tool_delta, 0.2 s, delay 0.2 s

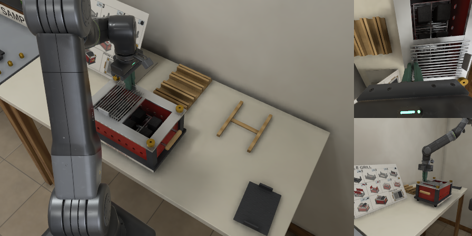R -142 823 803, 0 100 0, -54 0 -84, 6. Base. Camera 984, 1 78 63, 100 -2 0

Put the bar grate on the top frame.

R500501506499500500494 B500500500
